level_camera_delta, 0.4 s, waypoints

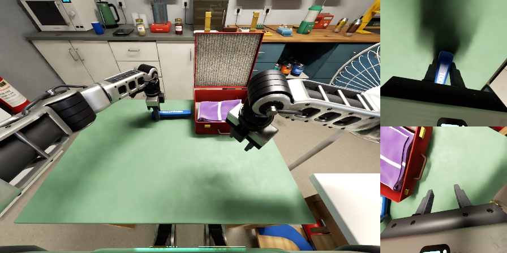R 160 332 233, 11 97 20, 61 9 -78, 50. L -163 441 476, 0 100 0, -4 0 100, 29. Base. Head 0 49. Camera 468, 0 75 66, 100 0 0

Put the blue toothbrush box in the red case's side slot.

R473501499502487495500 L500490495500522499492 B500500500
